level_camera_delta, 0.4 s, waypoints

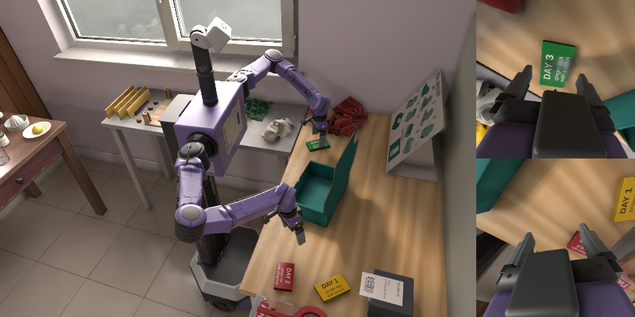R 85 1114 813, 16 99 0, 45 -7 -89, 91. L 278 1164 1413, 0 100 0, 19 0 -98, 90. Base. Camera 1219, -7 66 75, 99 11 0

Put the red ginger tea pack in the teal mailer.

R474511434496447509500 L500500500500500500500 B500500500
